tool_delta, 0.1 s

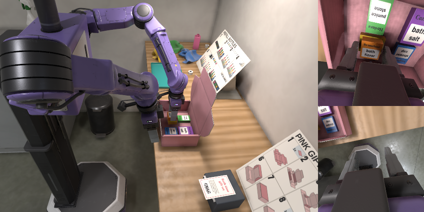R 24 576 508, 22 98 2, 7 0 -100, 60. L 122 735 774, 0 100 0, 9 0 -100, 56. Base. Camera 1632, 5 66 75, 100 -7 0

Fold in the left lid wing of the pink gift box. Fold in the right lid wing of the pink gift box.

R500500500 L490494442500516504500 B500500500
